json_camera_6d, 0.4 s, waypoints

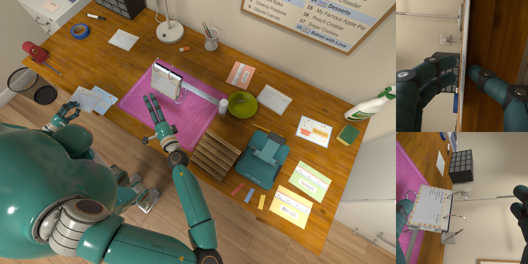R -173 -84 741, -46 -76 45, 1 -51 -86, 120, tips 0 -69 145, 12 68 146, -12 68 147. L -668 -143 1068, 64 -72 26, 2 36 93, 13, tips 0 15 146, 12 -14 147, -12 -14 147. Base. Camera 948, -1 -35 -94
{"right": {"position": [-0.173, -0.084, 0.741], "rotation": [-0.886, 0.392, -0.248, 0.013, -0.512, -0.859], "gripper": 0.120, "thumb": [0.000, -0.069, 0.145], "index": [0.012, 0.068, 0.146], "middle": [-0.012, 0.068, 0.147]}, "left": {"position": [-0.668, -0.143, 1.068], "rotation": [0.768, 0.591, -0.246, 0.025, 0.356, 0.934], "gripper": 0.013, "thumb": [0.000, 0.015, 0.146], "index": [0.012, -0.014, 0.147], "middle": [-0.012, -0.014, 0.147]}, "base": [0.000, 0.000, 0.000]}

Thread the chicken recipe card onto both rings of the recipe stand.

{"right": {"position": [-0.173, -0.084, 0.741], "rotation": [-0.886, 0.392, -0.248, 0.014, -0.512, -0.859], "gripper": 0.120, "thumb": [0.000, -0.069, 0.145], "index": [0.012, 0.068, 0.146], "middle": [-0.012, 0.068, 0.147]}, "left": {"position": [-0.662, -0.148, 1.070], "rotation": [0.777, 0.581, -0.242, 0.024, 0.356, 0.934], "gripper": 0.013, "thumb": [0.000, 0.015, 0.146], "index": [0.012, -0.015, 0.147], "middle": [-0.012, -0.015, 0.147]}, "base": [0.000, 0.000, 0.000]}
